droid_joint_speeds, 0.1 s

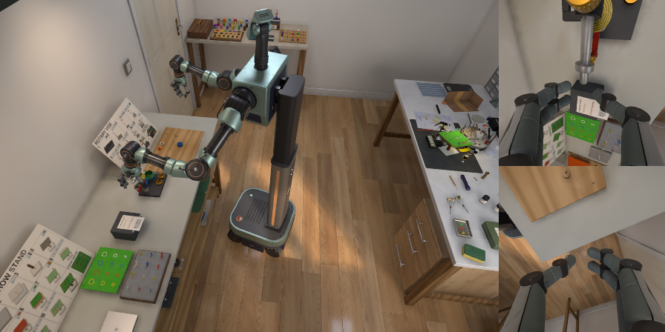R joints 52 -10 55 -6 -107 11, 649 -149 211, 0 0 -100, 100 -10 0, 17, tips 0 -18 146, 12 16 147, -12 16 147. L joints 14 55 85 44 -88 14, 505 592 197, 20 19 -96, -92 -29 -25, 31, tips 0 25 146, 12 -23 147, -12 -23 146. Torso joints 855. Base. Camera -392 1206 1384, 26 -61 -75, -92 -39 0

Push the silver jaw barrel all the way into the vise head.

[0.01, 0.00, -0.02, 0.00, 0.01, 0.00, 0.86, 0.000, 0.000, 0.000, 0.000, 0.000, 0.000, 0.000, 0.000, 0.000, 0.26, -0.18, -0.20, -0.21, -0.07, -0.12, 0.76, 0.000, 0.000, 0.000, 0.000, 0.000, 0.000, 0.000, 0.000, 0.000, 0.000, 0.000, 0.000, 0.00]
